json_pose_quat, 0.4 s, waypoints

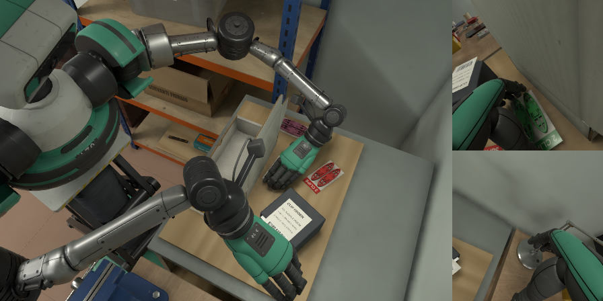R 599 3 291, 0 0 -100, 100 0 0, 96, tips 15 -12 123, 21 106 124, 4 106 125, -13 107 122, -28 104 102. L 469 327 28, -22 0 -97, 13 99 -3, 96, tips 16 14 122, 21 -111 122, 4 -108 124, -12 -107 121, -27 -98 106. Base. Camera 652 -163 888, -34 43 -83, 81 58 -3
{"right": {"position": [0.599, 0.003, 0.291], "rotation": [0.001, -0.707, -0.708, 0.001], "gripper": 0.096, "thumb": [0.015, -0.012, 0.123], "index": [0.021, 0.106, 0.124], "middle": [0.004, 0.106, 0.125], "ring": [-0.013, 0.107, 0.122], "little": [-0.028, 0.104, 0.102]}, "left": {"position": [0.469, 0.327, 0.028], "rotation": [0.113, -0.069, -0.991, 0.006], "gripper": 0.096, "thumb": [0.016, 0.014, 0.122], "index": [0.021, -0.111, 0.122], "middle": [0.004, -0.108, 0.124], "ring": [-0.012, -0.107, 0.121], "little": [-0.027, -0.098, 0.106]}, "base": [0.000, 0.000, 0.000]}

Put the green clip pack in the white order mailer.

{"right": {"position": [0.599, 0.004, 0.291]}, "left": {"position": [0.480, 0.325, 0.125], "rotation": [0.090, -0.044, -0.995, 0.020], "gripper": 0.093, "thumb": [0.014, 0.005, 0.124], "index": [0.021, -0.095, 0.127], "middle": [0.004, -0.105, 0.125], "ring": [-0.012, -0.102, 0.123], "little": [-0.028, -0.101, 0.104]}}
